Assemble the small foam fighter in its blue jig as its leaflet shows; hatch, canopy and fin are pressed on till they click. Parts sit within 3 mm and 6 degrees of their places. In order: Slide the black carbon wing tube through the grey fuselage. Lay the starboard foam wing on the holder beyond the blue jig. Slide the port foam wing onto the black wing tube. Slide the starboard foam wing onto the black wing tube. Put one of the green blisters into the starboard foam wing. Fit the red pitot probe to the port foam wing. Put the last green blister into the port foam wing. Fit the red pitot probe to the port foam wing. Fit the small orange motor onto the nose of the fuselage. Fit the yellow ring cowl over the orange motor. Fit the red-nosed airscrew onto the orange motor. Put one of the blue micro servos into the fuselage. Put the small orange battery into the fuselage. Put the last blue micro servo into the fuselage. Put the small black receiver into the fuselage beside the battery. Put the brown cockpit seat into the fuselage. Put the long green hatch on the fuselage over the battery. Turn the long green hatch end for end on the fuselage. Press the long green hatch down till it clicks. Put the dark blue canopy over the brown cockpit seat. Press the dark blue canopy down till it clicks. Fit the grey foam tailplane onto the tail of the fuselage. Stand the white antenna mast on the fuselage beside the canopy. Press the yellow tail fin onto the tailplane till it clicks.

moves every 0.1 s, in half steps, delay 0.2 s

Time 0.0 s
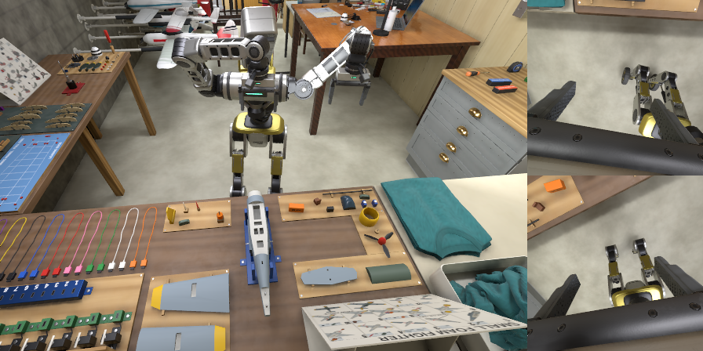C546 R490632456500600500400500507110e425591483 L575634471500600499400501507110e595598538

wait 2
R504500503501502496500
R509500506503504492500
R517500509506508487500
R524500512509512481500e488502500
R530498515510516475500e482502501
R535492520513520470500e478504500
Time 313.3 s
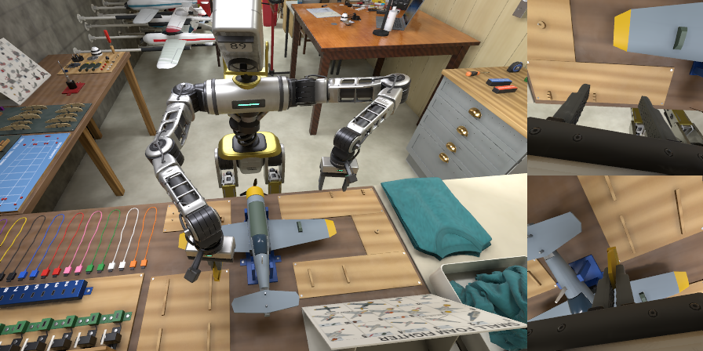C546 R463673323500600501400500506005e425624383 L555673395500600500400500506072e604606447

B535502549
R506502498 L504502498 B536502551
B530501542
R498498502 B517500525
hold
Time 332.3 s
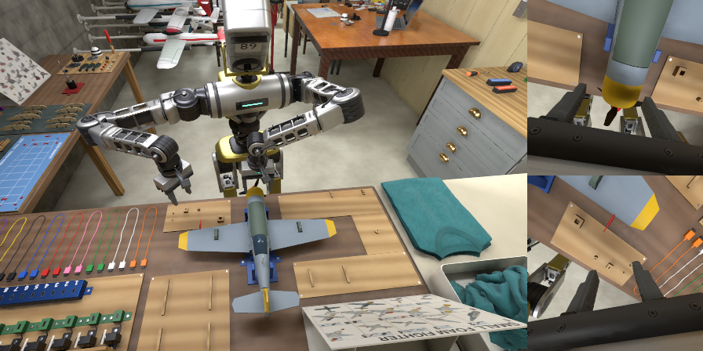C546 R428672384500600500449500414050e362625412 L493680402500600500401500489082e562598415

R534498517500462500500 L602492509e589496560
R534498517502462500500 L602494509e588500568
R534498515502462500500 L604492510e581504575
R534498515500462500500 L604492510e576508581
R534498517500464498500 L602492509e570512584
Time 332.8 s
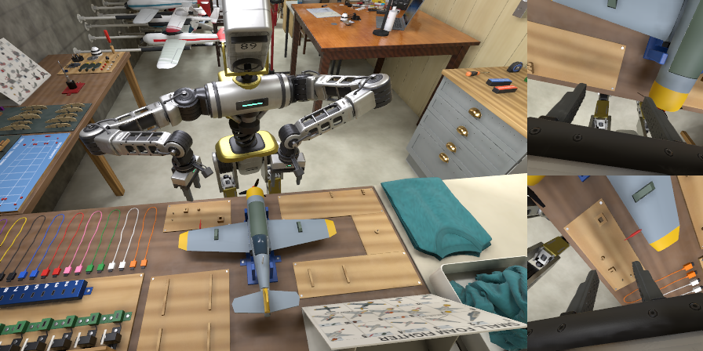C546 R437671388500600500483500401050e368628403 L521677405500600500401500489082e586597432

R534498517500464498500 L602490509e559514586
R534498517500462500500 L602492509e553520588
R536498517500462500500 L602492509e543520586
R536498515500462500500 L602492507
R534498515500462500500 L592492508
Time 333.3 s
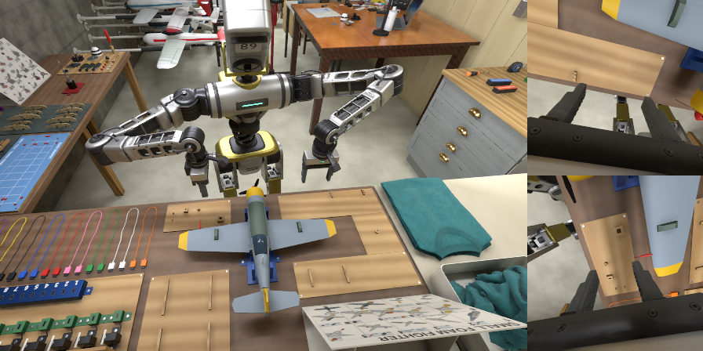C546 R447671393500600500519500402050e377630394 L548674407500600500401500489082e602602456

R534498515500462500500e540500469 L576494506
R534498517500462500500 L544496504
R534498517500462500500 L516498500
R534498517500462500500
R534498515500462500500e540492475
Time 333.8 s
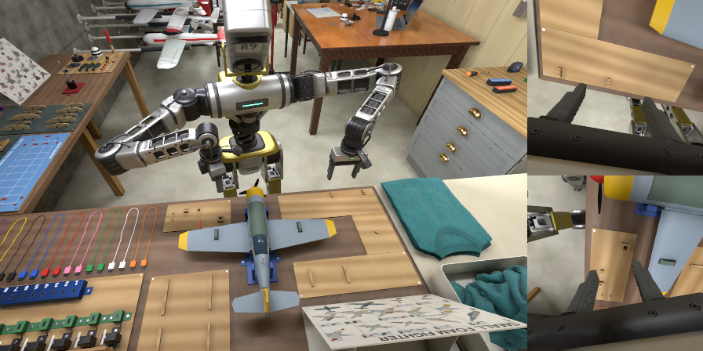C546 R456670397500600500552500415050e388631386 L567673409500600500401500489082e606606469

R534498515500464500500e539480477
R534498517500464498500e537484481
R534498517500462498500
R534498517500462500500
R536498517500462500500e549494482
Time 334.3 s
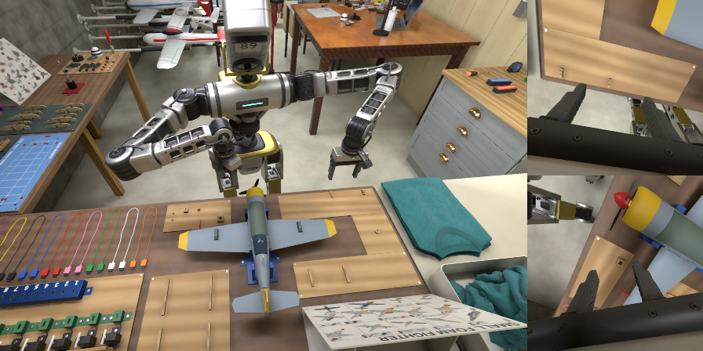C546 R465670401500600500579500438050e399628380 L567673409500600500401500489082e606606468

R536498517500462500500e545478484
R534498515500462500500e540478485
R534498515500462500500
R534498517500462500500 L500500500
R534496517500462498500
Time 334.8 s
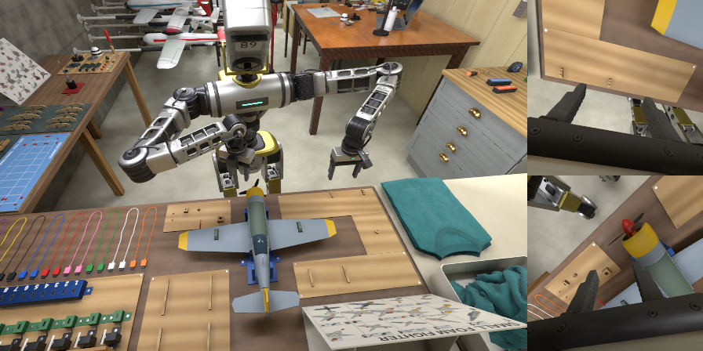C546 R475669406500600500595500470050e412625375 L567673409500600500401500489082e606606468

R534498517500464498500
R534500517500464500500
R527514512500470500500
R519524509500480500500
R509518505500490500500
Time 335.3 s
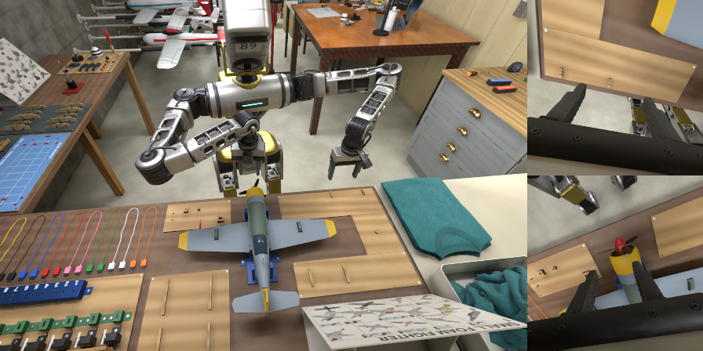C546 R484669410500600500600500504050e423626374 L567673409500600500401500489082e606606468

hold
R500502500
hold
R500502500
R500516500
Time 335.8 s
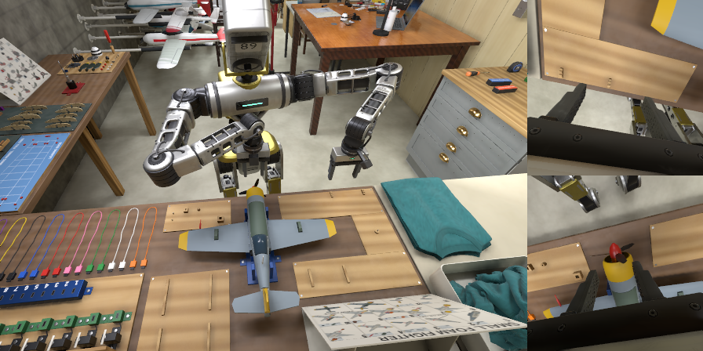C546 R486672411500600500599500511050e425627374 L567673409500600500401500489082e606606468

R500532500
R502538498
R502536498
R500522500
hold
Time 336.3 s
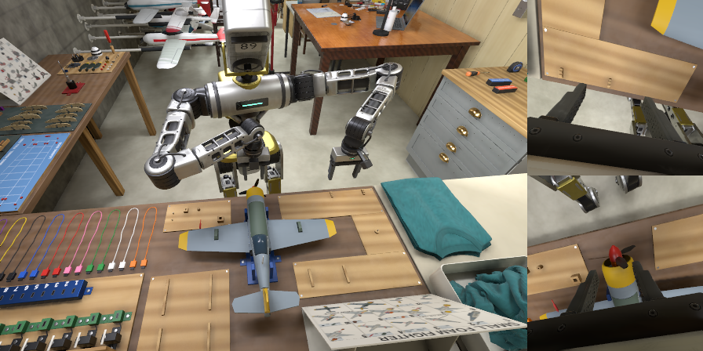C546 R486679411500600500599500511050e425632374 L567673409500600500401500489082e606606468

R500500500
R500500500500500500493
hold
hold
hold
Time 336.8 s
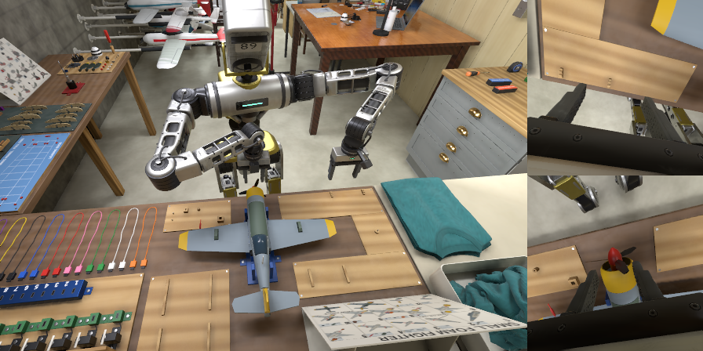C546 R486681411500600500599500511043e424632374 L567673409500600500401500489082e606606468

R500500500500500500492
hold
R500500500500500500493
hold
R500500500500500500492
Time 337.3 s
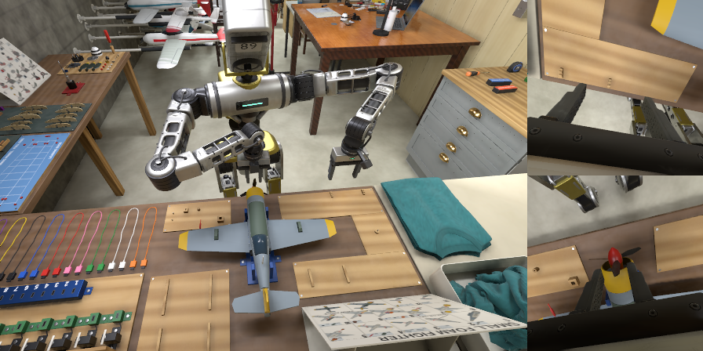C546 R486681411500600500599500511028e424632374 L567673409500600500401500489082e606606468

hold
R500500500500500500492
hold
hold
hold
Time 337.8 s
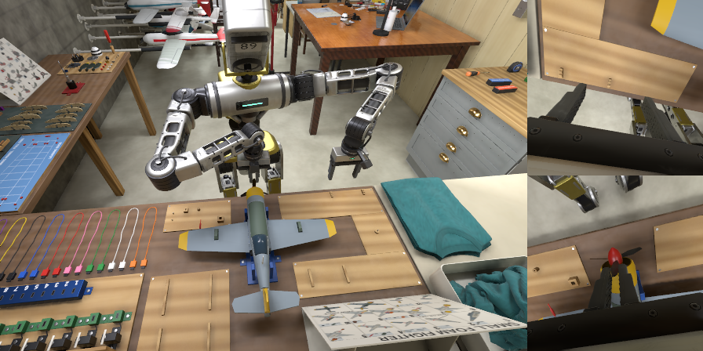C546 R486681411500600500599500511012e424632374 L567673409500600500401500489082e606606468

hold
hold
R502500498
hold
R500500498
hold
hold
R500500500500500500512
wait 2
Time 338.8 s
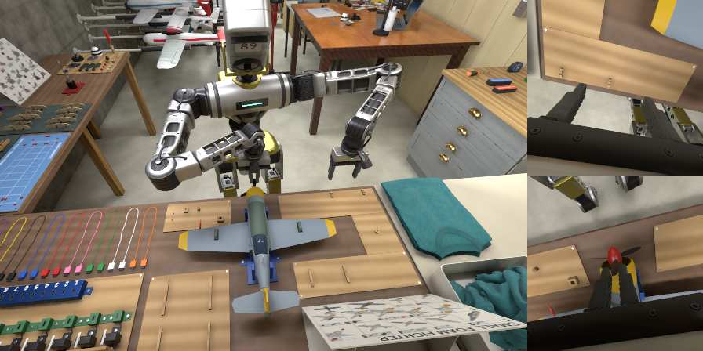C546 R486681410500600500599500511017e424632374 L567673409500600500401500489082e606606468

hold
R500496500
R498472500500502500500
R492448497500508500500
R481452491500520500500
R470470486500532500503
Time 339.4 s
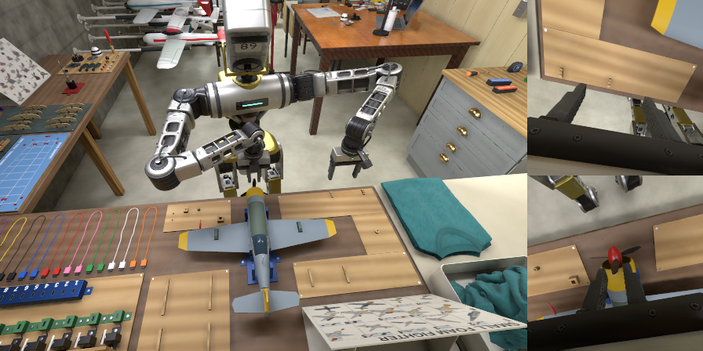C546 R486677410500600500600500510024e424629374 L567673409500600500401500489082e606606468

R466488483500538500500
R466498483500538500500
R464502483500538500500
R464500483500538500503
R464500483500538500500
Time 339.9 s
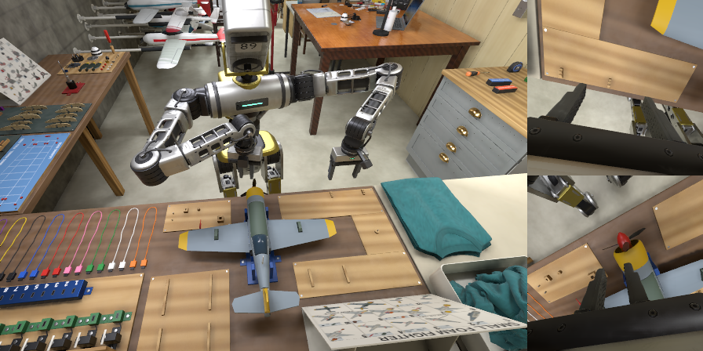C546 R478671407500600500598500479027e412627375 L567673409500600500401500489082e606606468

R466502483500540500500
R466502483500540500500
R466502483500538500500
R464502483502538500500
R464500483500538502504
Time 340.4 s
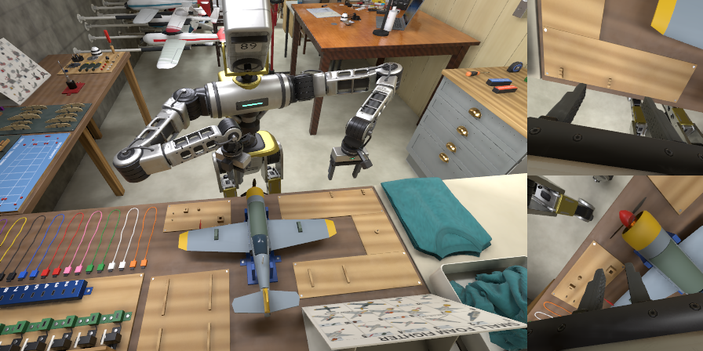C546 R468671402500600500583499445030e399627379 L567673409500600500401500489082e606606468

R466500485500538502500
R466502485500538500500e454490524
R464502483500538500500
R464500483500538500500
R466500483500538500500
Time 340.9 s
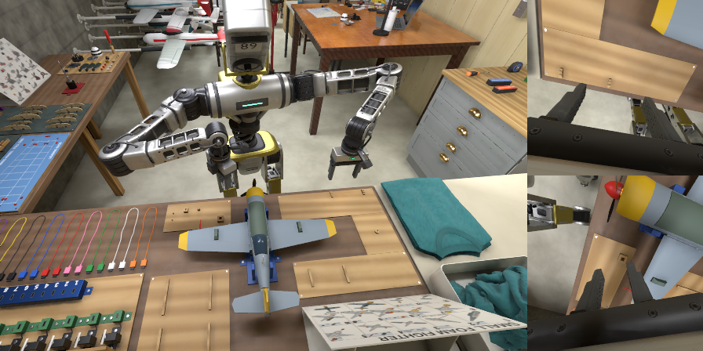C546 R459672398500600500559500419034e387626386 L567673409500600500401500489082e606606468

R466502483500538500504
R466502483500538500500
R464502483500538502500
R464502483500538502500
R466500483500538500500
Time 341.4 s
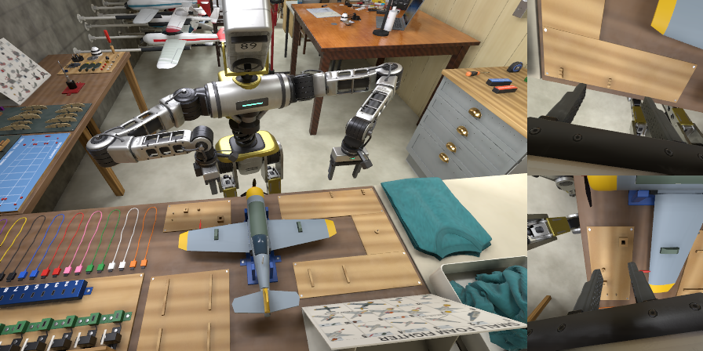C546 R449672393500600500526500403038e376625394 L567673409500600500401500489082e606606468

R466500483500538500500
R466502483500538500504
R466502483500538500500
R464500483500538500500
R464500483500538500500
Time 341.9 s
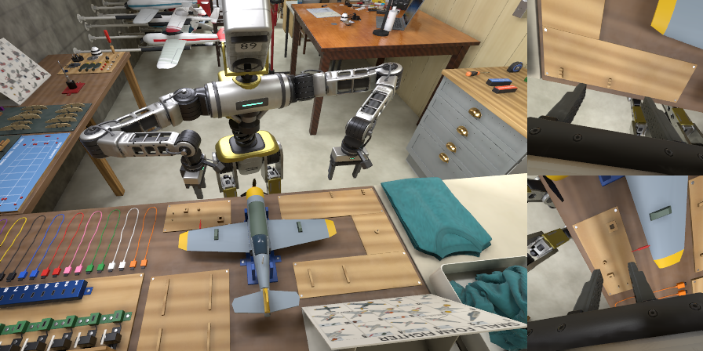C546 R440672389500600500490500400042e368624403 L567673409500600500401500489082e606606468

R466502483500540500500
R466502483500540500500
R464500483500538502504
R464500483500538502500
R466502483500538500505
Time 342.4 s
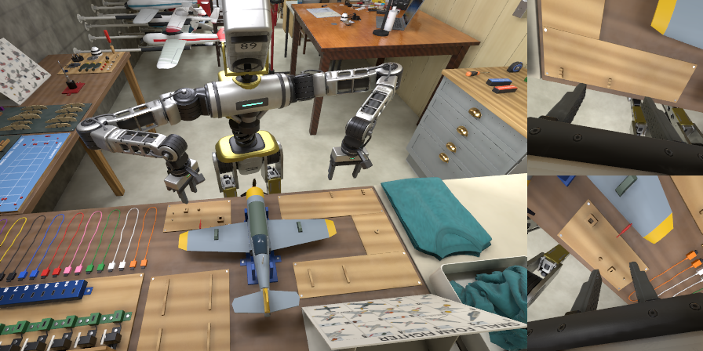C546 R430673384500600500455500411042e363623411 L567673409500600500401500489082e606606468

R466502483500538500500
R466502483500538500507
R464500483500538500500
R464500483500538500500
R466500485500538500500
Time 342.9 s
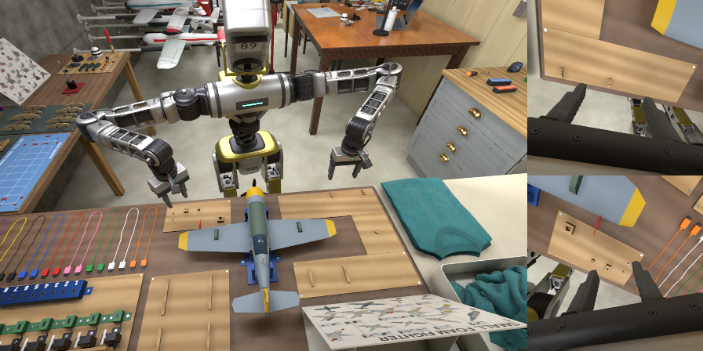C546 R420673379500600500426500432049e359622418 L567673409500600500401500489082e606606468

R468502486500536500500
R479502489500522502500
hold
hold
hold
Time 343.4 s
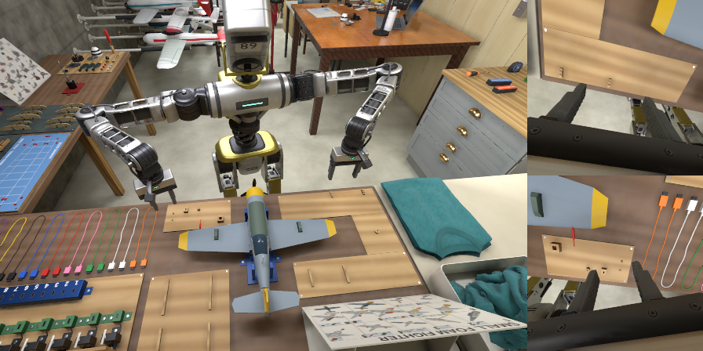C546 R413673376500600500410500456049e358621422 L567673409500600500401500489082e606606468

hold
hold
hold
hold
hold
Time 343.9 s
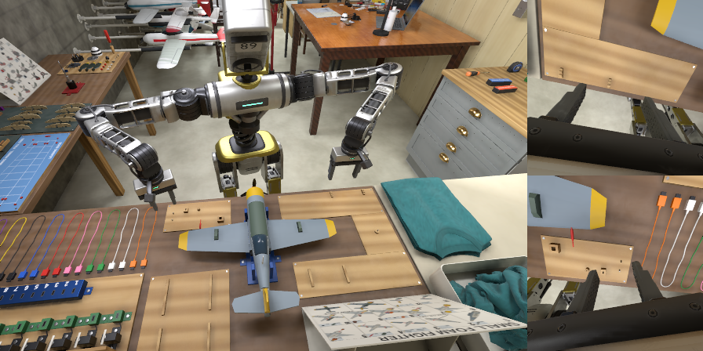C546 R413673376500600500411500455049e358621422 L567673409500600500401500489082e606606468

hold
hold
hold
hold
hold
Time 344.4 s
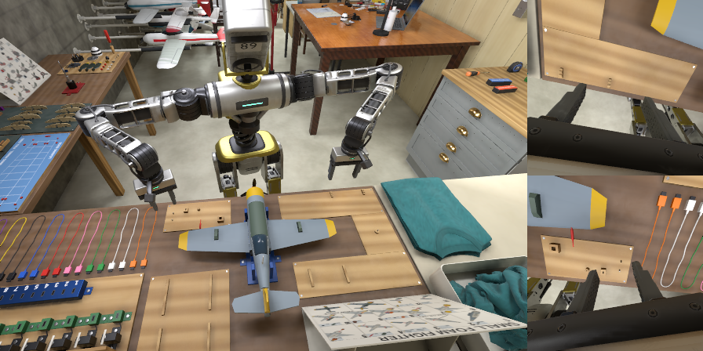C546 R413673376500600500411500455049e358621422 L567673409500600500401500489082e606606468

done
